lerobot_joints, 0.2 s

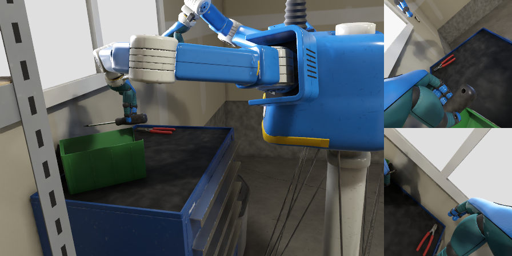R joints 85 61 -43 121 -103 104 -107, 498 -111 319, 0 0 -100, 100 0 0, 96, tips 15 -12 123, 21 106 124, 4 106 125. L joints 85 71 -78 101 116 -59 -32, 554 157 165, -3 10 -99, -27 96 10, 25, tips 15 -27 124, 22 -67 125, 4 -66 126. Torso joints 688. Camera -3 1090 461, 33 -89 -31, -94 -33 -7
{"right_j1.pos": 85.2, "right_j2.pos": 61.1, "right_j3.pos": -43.1, "right_j4.pos": 121.3, "right_j5.pos": -103.4, "right_j6.pos": 103.7, "right_j7.pos": -106.9, "right_grip.pos": 100, "right_thumb_x.pos": 15.0, "right_thumb_y.pos": -12.0, "right_thumb_z.pos": 123.1, "right_index_x.pos": 21.2, "right_index_y.pos": 105.6, "right_index_z.pos": 124.3, "right_middle_x.pos": 4.0, "right_middle_y.pos": 106.3, "right_middle_z.pos": 125.3, "left_j1.pos": 85.1, "left_j2.pos": 71.5, "left_j3.pos": -77.5, "left_j4.pos": 101.0, "left_j5.pos": 116.4, "left_j6.pos": -58.8, "left_j7.pos": -32.2, "left_grip.pos": 26, "left_thumb_x.pos": 15.1, "left_thumb_y.pos": -26.6, "left_thumb_z.pos": 124.0, "left_index_x.pos": 21.7, "left_index_y.pos": -66.9, "left_index_z.pos": 125.2, "left_middle_x.pos": 3.7, "left_middle_y.pos": -66.2, "left_middle_z.pos": 125.6, "t1.pos": 688.4}

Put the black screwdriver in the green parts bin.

{"right_j1.pos": 85.2, "right_j2.pos": 61.1, "right_j3.pos": -43.2, "right_j4.pos": 121.3, "right_j5.pos": -103.4, "right_j6.pos": 103.8, "right_j7.pos": -107.0, "right_grip.pos": 100, "right_thumb_x.pos": 15.0, "right_thumb_y.pos": -12.0, "right_thumb_z.pos": 123.1, "right_index_x.pos": 21.2, "right_index_y.pos": 105.6, "right_index_z.pos": 124.3, "right_middle_x.pos": 4.0, "right_middle_y.pos": 106.3, "right_middle_z.pos": 125.3, "left_j1.pos": 84.4, "left_j2.pos": 75.9, "left_j3.pos": -77.7, "left_j4.pos": 98.3, "left_j5.pos": 118.7, "left_j6.pos": -62.1, "left_j7.pos": -36.7, "left_grip.pos": 11, "left_thumb_x.pos": 19.2, "left_thumb_y.pos": -61.3, "left_thumb_z.pos": 110.1, "left_index_x.pos": 20.2, "left_index_y.pos": -42.5, "left_index_z.pos": 116.1, "left_middle_x.pos": 4.3, "left_middle_y.pos": -52.8, "left_middle_z.pos": 120.3, "t1.pos": 687.8}
